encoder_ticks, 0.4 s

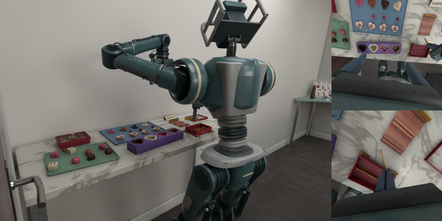R joints 56 37 -65 115 -116 102 13, 399 -128 954, 5 1 -100, 82 -56 3, 2. L joints 110 45 -78 119 116 -105 79, 342 155 1201, 0 0 -100, 0 -100 0, 110. Torso joints 464. Base. Camera -606 690 1331, 83 -50 -25, -51 -86 3
2683,2465,1307,3357,729,3206,2201,2,3301,2560,1156,3400,3364,855,2944,110,464,0,0,2048

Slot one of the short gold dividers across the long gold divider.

2664,2503,1295,3438,719,3198,2453,3,3301,2560,1156,3400,3364,856,2944,110,465,0,0,2048
